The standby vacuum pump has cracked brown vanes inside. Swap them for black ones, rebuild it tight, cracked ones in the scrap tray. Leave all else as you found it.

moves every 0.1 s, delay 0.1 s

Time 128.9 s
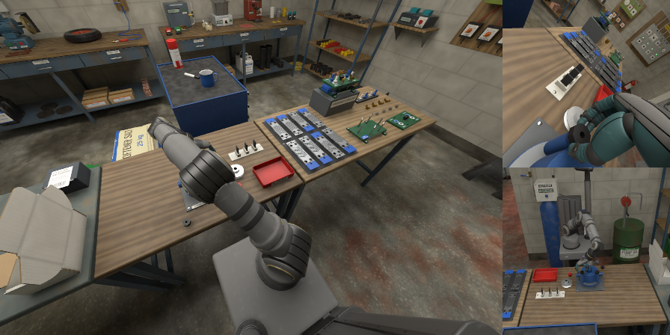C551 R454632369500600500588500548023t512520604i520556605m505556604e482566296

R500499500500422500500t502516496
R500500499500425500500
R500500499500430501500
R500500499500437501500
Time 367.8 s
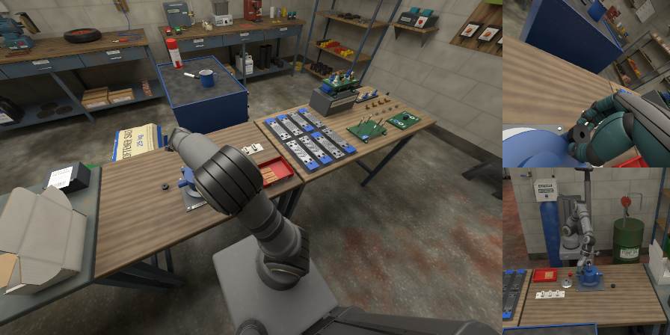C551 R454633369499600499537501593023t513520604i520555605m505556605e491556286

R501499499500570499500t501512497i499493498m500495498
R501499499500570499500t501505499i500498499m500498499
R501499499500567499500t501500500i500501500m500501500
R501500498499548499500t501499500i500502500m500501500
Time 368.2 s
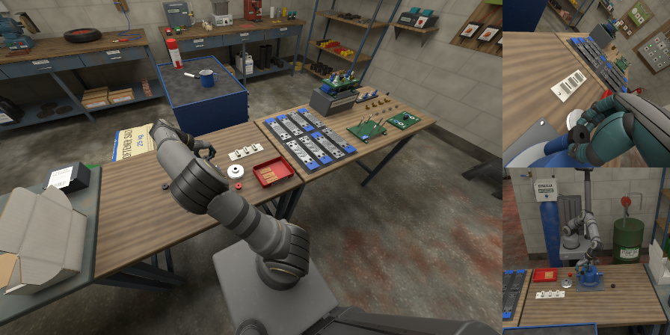C551 R454633369499600500593500538023t512520604i520555605m505556605e477571294

R501500498499523500500t500498500i500502500m500501500
R501500499499490500500t500497500i500502500m500502500
R501499500500465500500t500495500i500506500m500505500
R500499500500447500500i499508500m500506500
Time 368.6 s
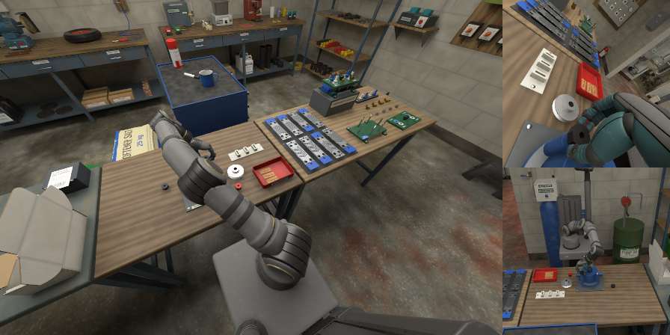C551 R454633369500600500600500502028t513518604i521558605m505558605e475580302

R501499500500437500500i499506500
R501500500500433500500t500499500
R500500499500431500500
R500500499500432500500
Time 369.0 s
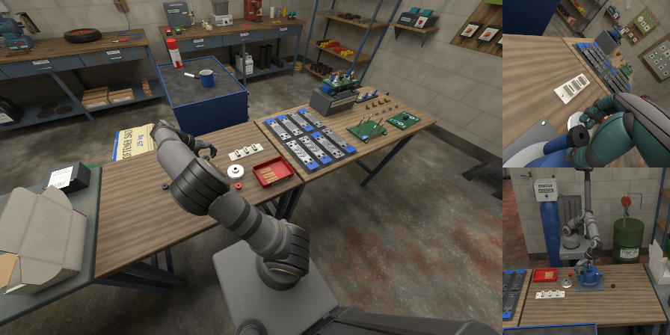C551 R454633369500600500579500561038t513514604i520565605m505564605e480566290

R499500499500432500500
R500500499500432500500
R500500499500432501500
R500499500501438501500
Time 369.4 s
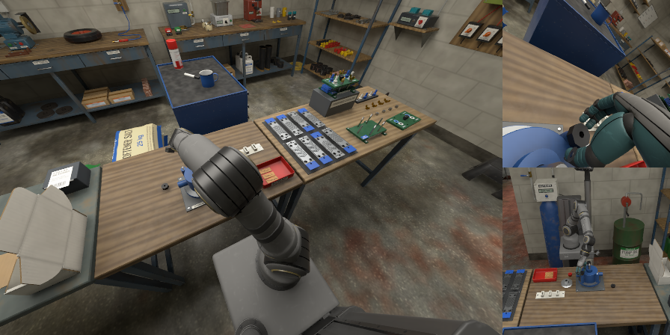C551 R454633369501600499514501599038t513514604i520565605m505564605e495554286

R501498501502446501500
R501498502502451501500t500503500i500498500m500498500
R501498503501453501500t500506500i500496500m500495500
R500498503500453501500i500496500
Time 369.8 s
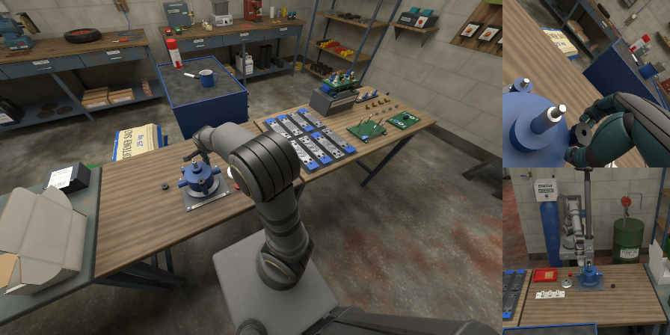C551 R454633368501600499451501587038t513514604i520564605m505564605e508550290

R499497503500456502500t500505500i500495500m500496500
R498497502500468502500t500504500i500501500m500501500
Rt500504500
Rt499500500i500499500m500499500
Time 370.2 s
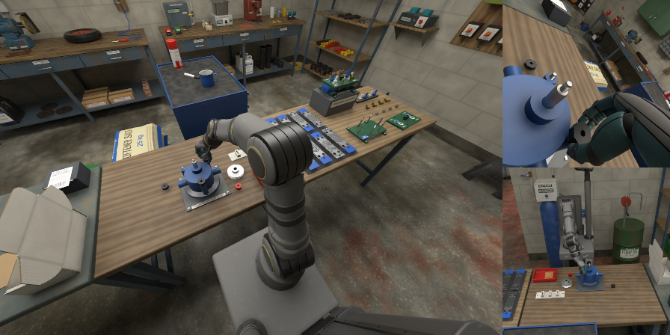C551 R454633368501600500416501554028t513520604i520560605m505560605e514551297

R500499501500497501500t500506498i500495499m500495499
Rt501513497i500492499m500492498
Rt501516496i499492499m500493498
hold
